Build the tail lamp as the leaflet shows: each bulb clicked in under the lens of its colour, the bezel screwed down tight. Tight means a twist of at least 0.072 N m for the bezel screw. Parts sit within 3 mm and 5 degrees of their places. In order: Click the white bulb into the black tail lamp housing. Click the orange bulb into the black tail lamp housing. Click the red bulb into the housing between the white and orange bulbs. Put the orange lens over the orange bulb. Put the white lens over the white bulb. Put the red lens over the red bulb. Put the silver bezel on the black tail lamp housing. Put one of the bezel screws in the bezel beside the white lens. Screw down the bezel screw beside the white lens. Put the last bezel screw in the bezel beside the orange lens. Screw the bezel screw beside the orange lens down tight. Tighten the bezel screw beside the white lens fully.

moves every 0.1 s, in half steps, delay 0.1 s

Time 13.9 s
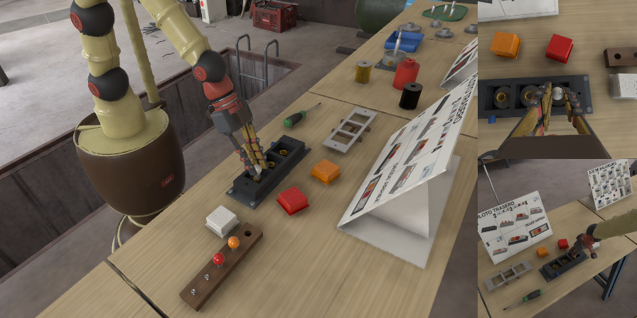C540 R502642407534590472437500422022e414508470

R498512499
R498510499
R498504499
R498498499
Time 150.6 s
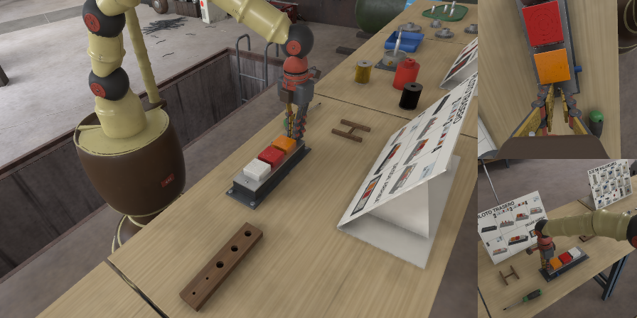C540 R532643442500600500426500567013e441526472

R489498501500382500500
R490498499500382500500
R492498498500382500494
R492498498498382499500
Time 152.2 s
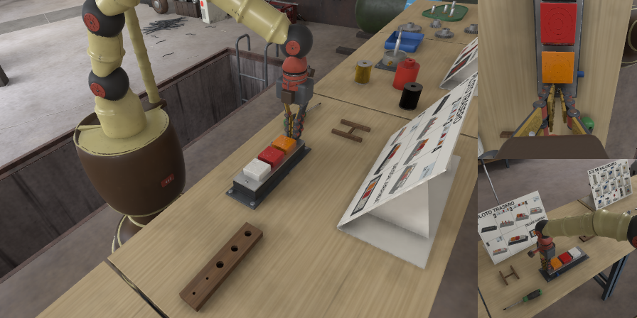C540 R531643442500600500425500566012e441526472

R498498499500522500500
R495498503498458499500
R493498504499410498500
R491498503500386500500
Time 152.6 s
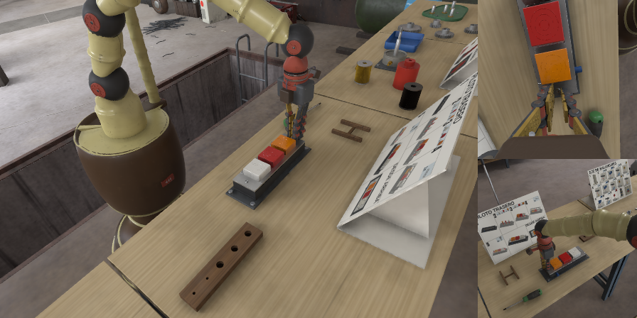C540 R532643442500600499425501567013e441526472

R491498502500382500500
R492498500500382500500
R490498499500382500494
R490498497498382499500
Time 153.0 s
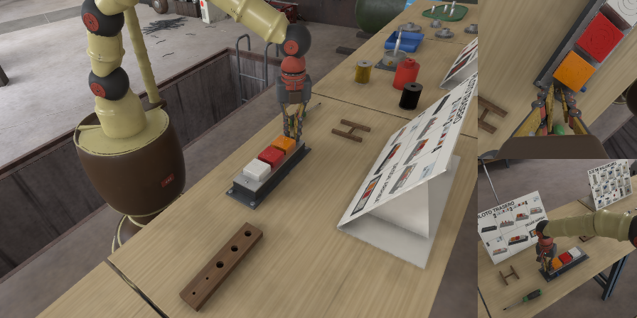C540 R530643443501600500401501490013e440525472

R493498496498390499500
R495498496500428500500
R497498497500478500500
R498496499500542500500
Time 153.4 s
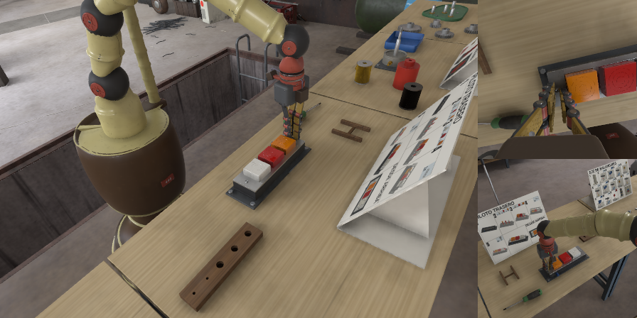C540 R530643442501600500425501433008e440525472

R502496501500590500500
R502496501500614500497
R504496499500620500500
R504496499500620500500
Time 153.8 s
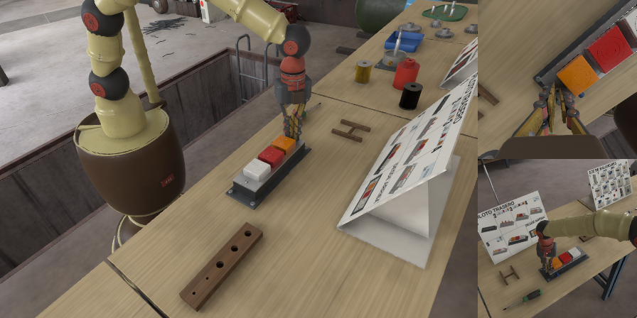C540 R530643443500600500401500487008e440525472

R505496497501620498505
R504496495501620498500
R504496495501612498500
R502496494500574500500
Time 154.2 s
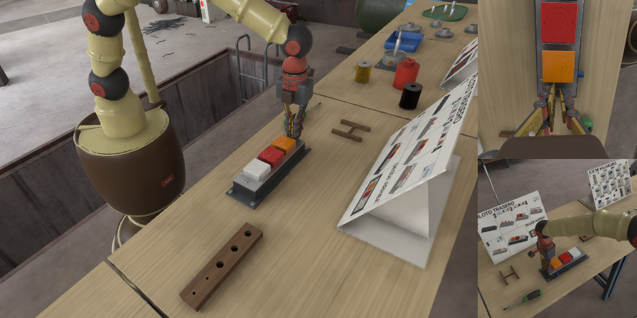C540 R531643442500600500424500565008e441526472

R501496498498524499500
R498496501498460499500
R494498505501412498500
R491498503500386500500
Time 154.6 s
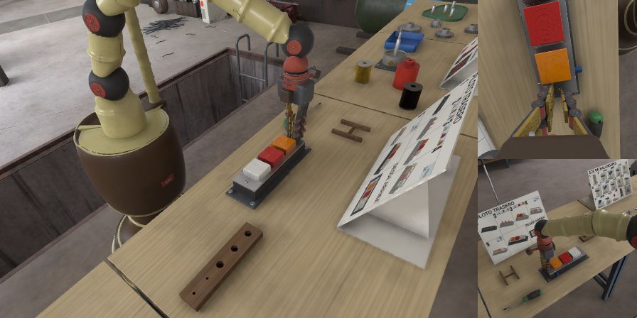C540 R532643442500600499425501567013e441526472

R489498501500382500500
R489498501498382499500
R490498499500382500494
R492498498500382500500
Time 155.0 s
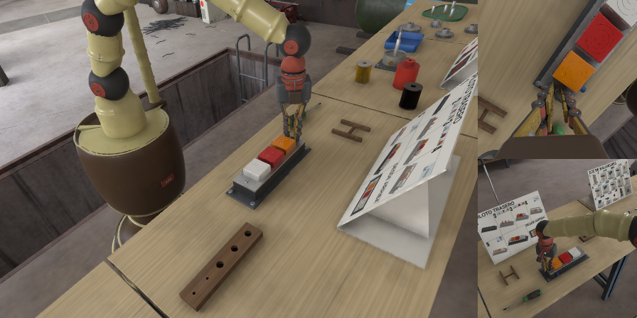C540 R530643443501600499401501490013e440525472

R493498496500390500500
R495498496498428499500
R496498499498478499500
R500498500500540500500
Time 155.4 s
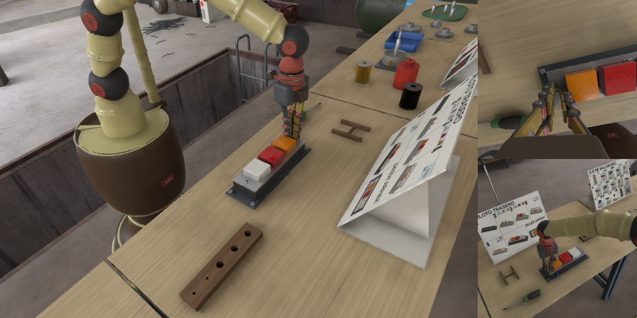C540 R530643442501600499425500433009e440525472

R502496501502590501500
R502496501500614500500
R504496499501620498500
R504496499501620498500
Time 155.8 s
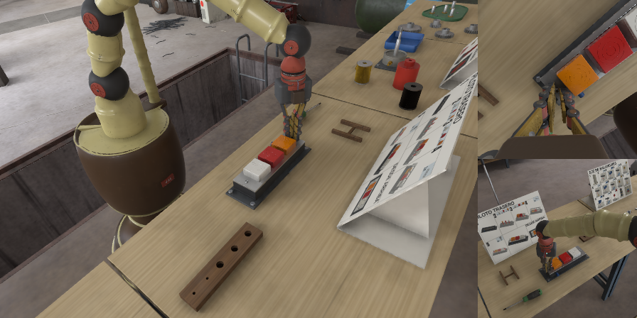C540 R530643443500600499401500487008e440525472

R505496497501620498504
R504496495500620500500
R504496495501612498500
R502496494499572498500
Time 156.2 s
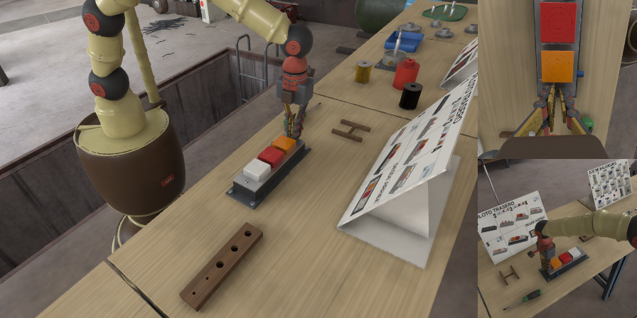C540 R531643442500600500425500566008e441526472

R501496498499520498500
R498496499498458499500
R496496501500410500500
R493496502500386500500
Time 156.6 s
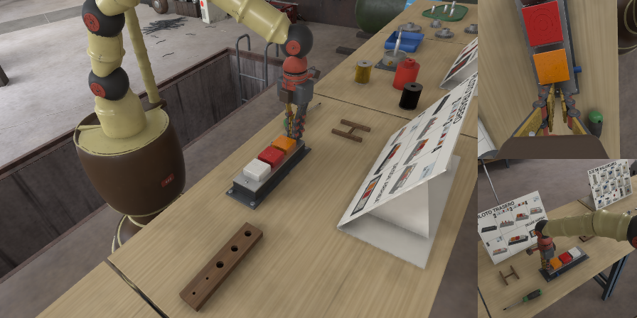C540 R532643442500600499426501567012e441526472

R491498502498380499500
R489498501498380499500
R489498501500382500495
R490498497500382500500
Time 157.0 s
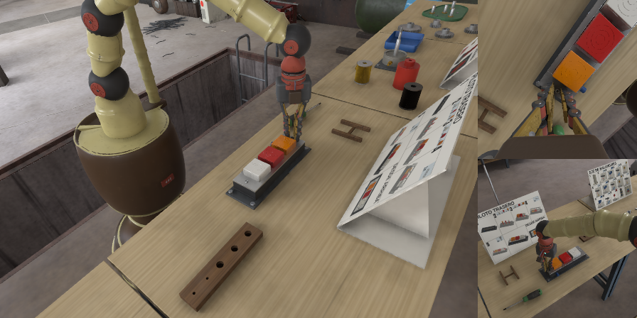C540 R530643443501600499401500490012e440525472

R493498496500390500500
R495498496498428499500
R496498499500478500504
R498496499500542500500
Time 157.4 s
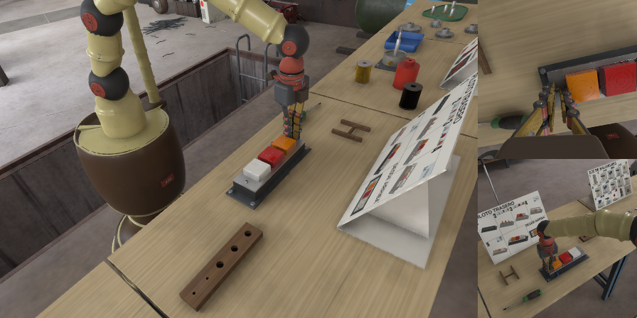C540 R530643442501600499426500433008e440525472

R499496502500590500505
R502496501500614500500
R504496501500620500500
R504496499502620499500
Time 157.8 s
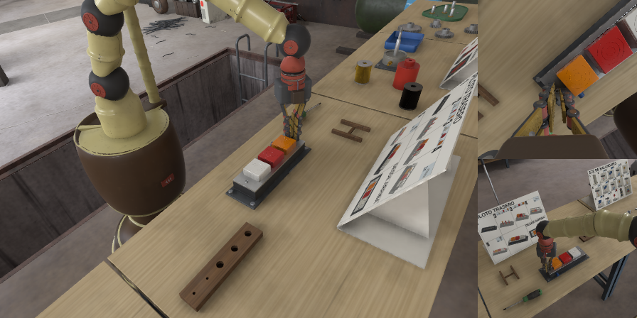C540 R530643443500600499401500488008e440525472

R505496497501620498514
R505496497501618498504
R504496495501610498500
R503496497501572498500
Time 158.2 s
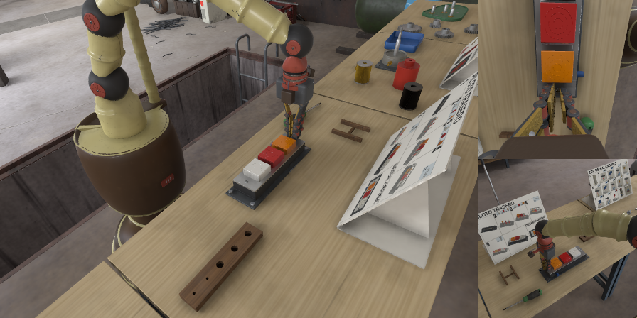C540 R531643442500600500425500566008e441526472

R501496496499530498500
hold
hold
hold
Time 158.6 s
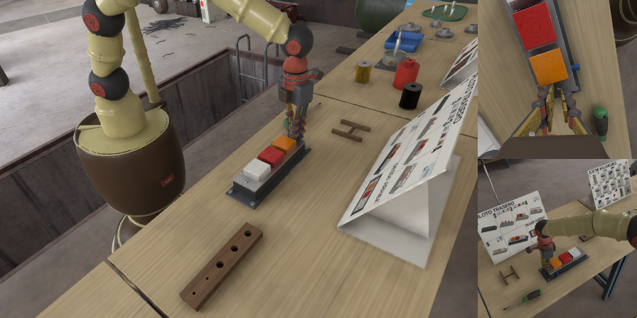C540 R532643442501600500441501581012e441526472

hold
R495498503500454500500
R493498504500406500500
R491498503498382499500
R491498502498382499500
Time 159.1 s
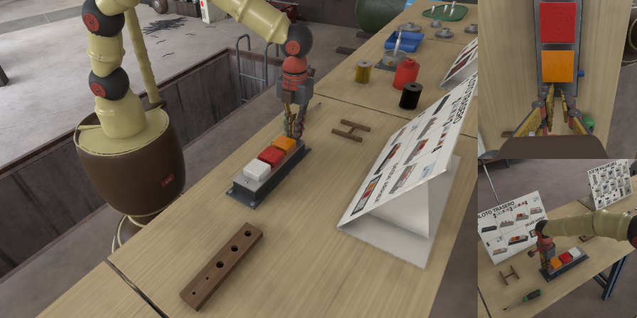C540 R531643442501600500414501550012e441526472

R491498502499382502500
R492498500499382502495
R490498497500382500500
R491498495500390500500
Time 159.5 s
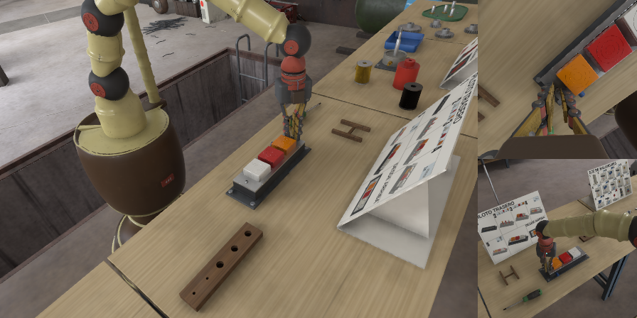C540 R530643443500600500405500469012e440525472

R493498496500428500500
R496498499500478500500
R498496499500542500500
R500496500500590500500
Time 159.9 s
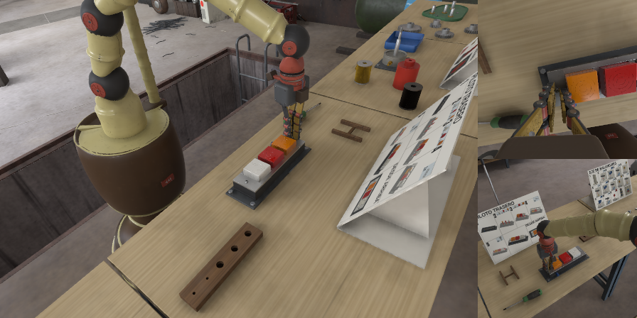C540 R530643442501600500423501436008e440525472

R502496501500614500497
R504496501500620500500
R504496499500622500500
R505496497501620498505
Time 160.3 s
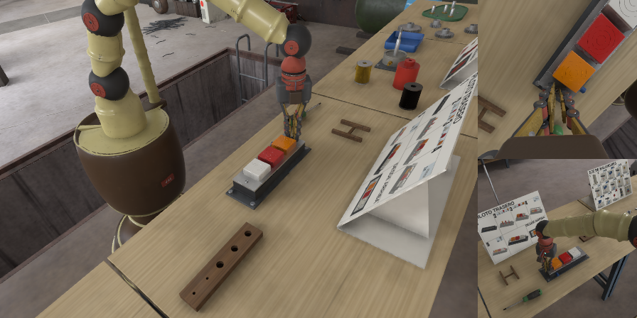C540 R531643443500600500400500509008e440525472

R503496497501618498500
R504496495501610498500
R503496497498572499500
R501496498499522498500
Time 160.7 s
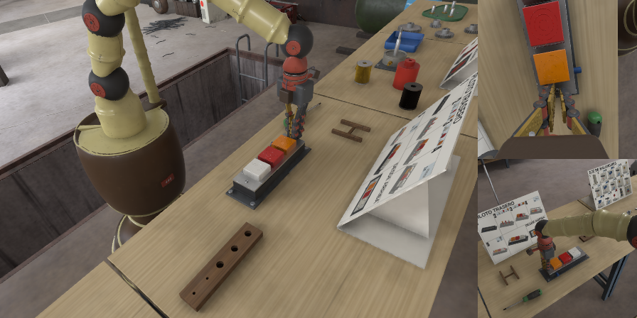C540 R532643442500600500437500577011e441526472

R495498503501458498500
R493498502500410500500
R491498502500386500500
R491498502500382500500
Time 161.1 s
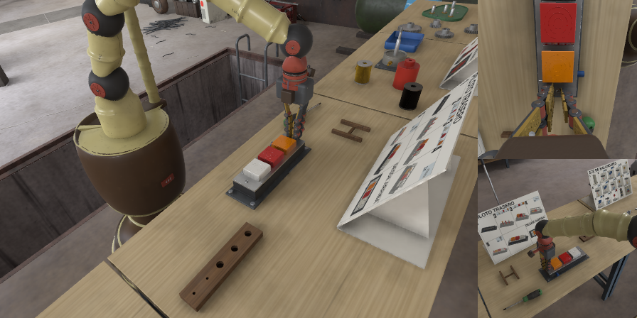C540 R531643442500600499413501550013e441526472

R489498501498382499500
R490498499498382499494
R492498498500382500500
R493498496499390502500
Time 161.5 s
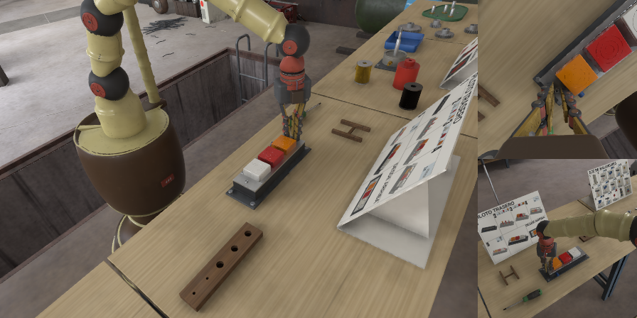C540 R530643443501600499405501469013e440525472

R495498496500428500500
R496498499498478499500
R498496501500542500500
R499496502500590500500
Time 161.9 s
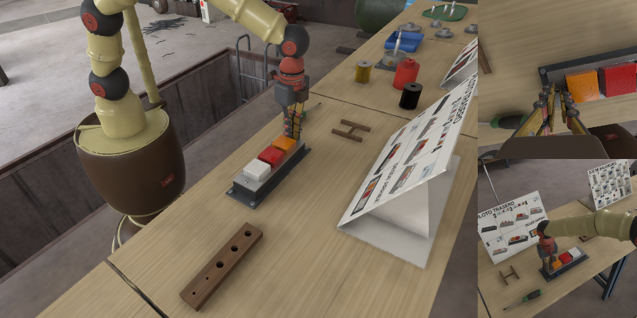C540 R530643442501600499423500436008e440525472

R501496502500616500497
R504496501500620500500
R504496499501618498500
R504496499501618498505
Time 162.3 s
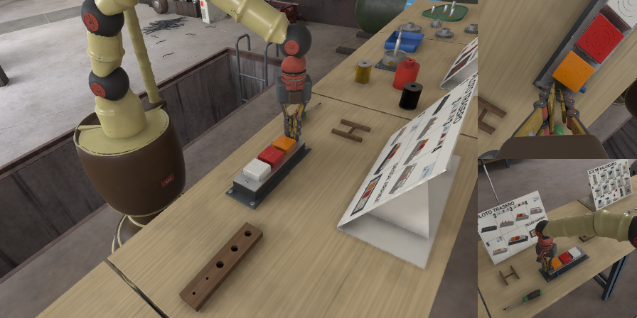C540 R531643443500600499400500510008e440525472

R505496497501618498500
R504496495501610498500
R503496497501572498500
R501496498501522498500
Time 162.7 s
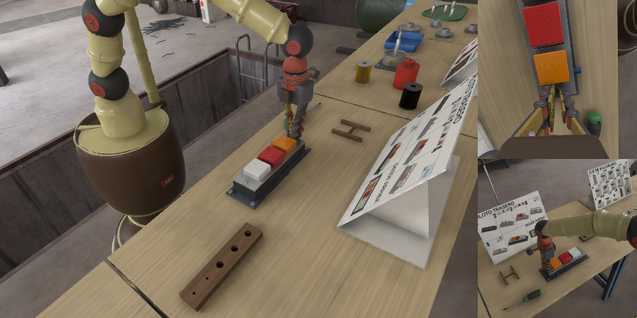C540 R531643442500600500437500577008e441526472

R498496499499458498500
R493498502498410499500
R491498503498386499500
R491498503500382500500
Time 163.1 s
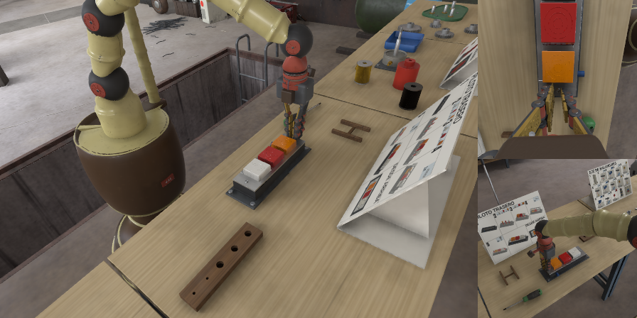C540 R531643442500600499414501550013e441526472

R489498501500382500500
R490498499500382500494
R490498497498382499500
R493498496498390501500
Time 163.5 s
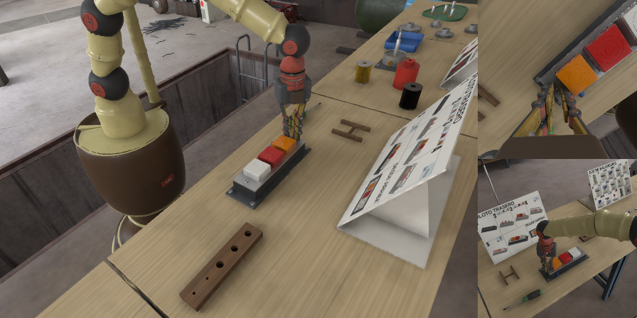C540 R530643443501600500405501469013e440525472

R495498496499428502500
R498498499500478500500
R498498499500542500500
R500498500500590500500
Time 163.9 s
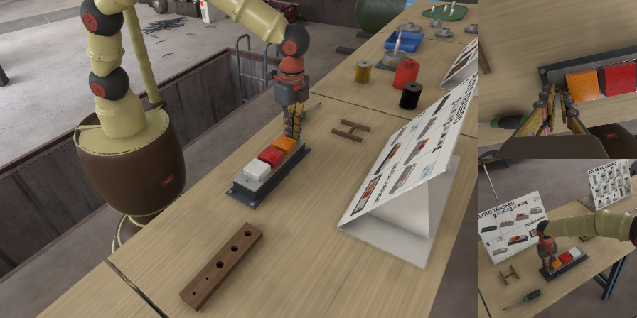C540 R530643442501600499423500436008e440525472

R502496501502614501500
R504496501501620498500
R504496499501620498500
R505496497501618498505
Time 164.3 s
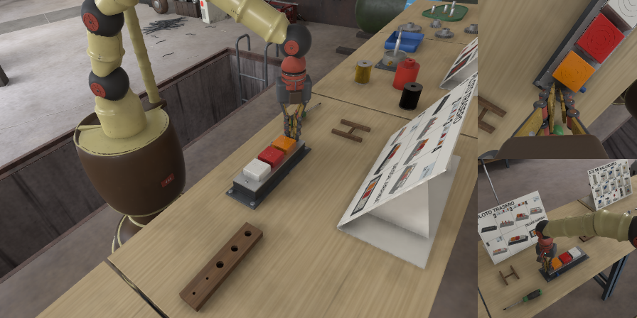C540 R531643443500600499400500509008e440526472

R506496495501618498500
R504496495501610498500
R503496497501572498500
R498498499500522500500
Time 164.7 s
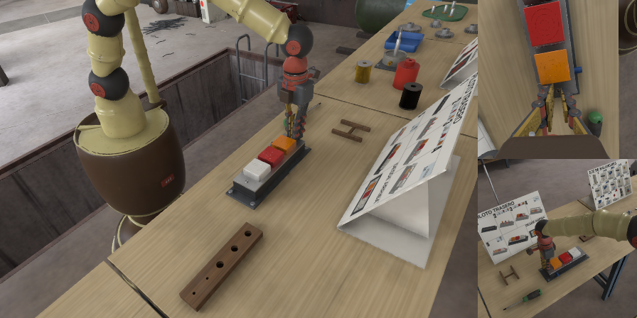C540 R532643442500600500437500577013e441526472

R495498503498458499500
R493498504498410499500
R491498503500386500500
R491498502500382500500
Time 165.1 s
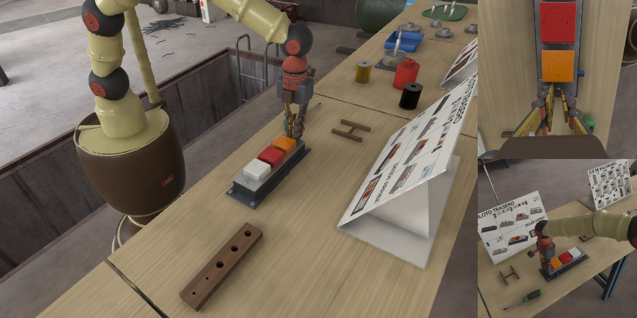C540 R531643443501600499414501551013e441526472

R490498499500382500500
R490498499498382499494
R490498497498382499500
R492498498500388500500
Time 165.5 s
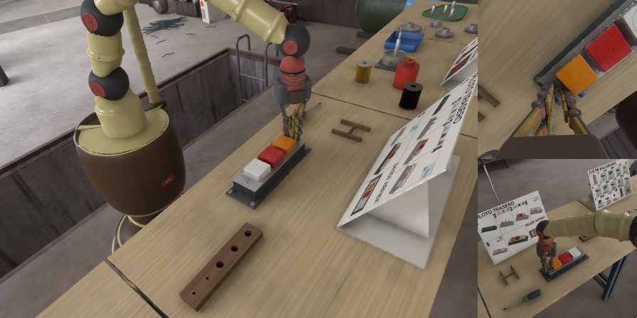C540 R530643443501600499405501470013e440525472

R495498496500428500500
R497498497500478500500
R500498500500542500500
R502498501500590500500
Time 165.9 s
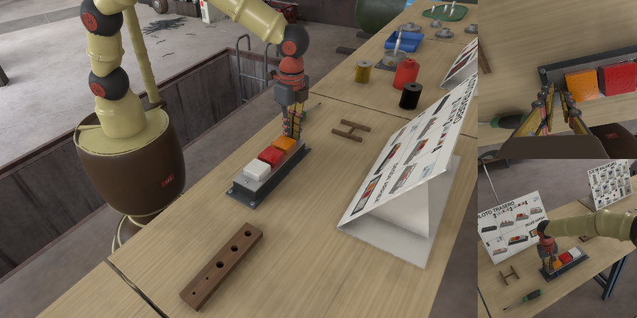C540 R529643442501600500423500436013e440525472

R503498503500614500500
R503498503501618498500
R504496501501618498500
R504496499501618498504
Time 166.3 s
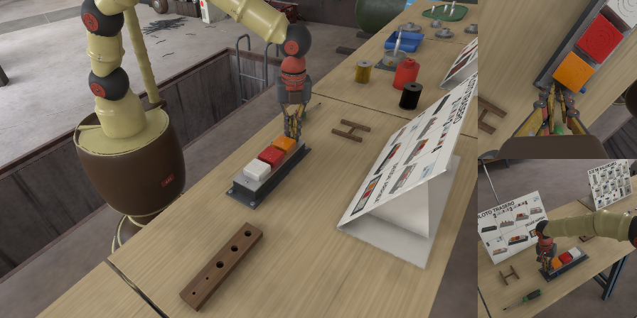C540 R531643442500600499400500510008e440526472

R505496497501618498500
R505496497501610498500
R503496497501572498500
hold
